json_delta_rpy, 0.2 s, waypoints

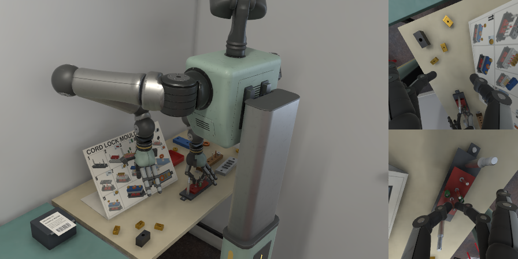R 284 -146 62, -6 -6 -100, -80 -59 8, 3, tips 0 -11 145, 23 87 141, 0 10 147, -23 87 141. L 297 163 186, 0 0 -100, 96 -28 0, 66, tips 0 43 145, 23 -102 129, 0 -41 147, -23 -98 133. Base. Camera -629 968 1018, 58 -68 -44, -73 -68 8

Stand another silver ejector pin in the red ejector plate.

{"right": {"position": {"x": 0.8, "y": 0.3, "z": 2.7}, "grip": 0.08, "thumb": {"thumb_x": 0.0, "thumb_y": -5.0, "thumb_z": 0.0}, "index": {"index_x": 0.0, "index_y": 3.0, "index_z": -2.0}, "middle": {"middle_x": 0.0, "middle_y": 4.0, "middle_z": 0.0}, "ring": {"ring_x": 0.0, "ring_y": 3.0, "ring_z": -2.0}}, "left": {"position": {"x": -26.2, "y": 22.8, "z": -27.5}, "rotation": {"roll": 0.3, "pitch": 0.1, "yaw": -15.1}, "grip": 0.53, "thumb": {"thumb_x": 0.0, "thumb_y": 0.8, "thumb_z": 0.0}, "index": {"index_x": 0.0, "index_y": 0.1, "index_z": 0.1}, "middle": {"middle_x": 0.0, "middle_y": -0.3, "middle_z": 0.0}, "ring": {"ring_x": 0.0, "ring_y": -4.1, "ring_z": -4.0}}, "base": {"forward": 0.1, "left": 0.1, "turn_left": 0.0}}
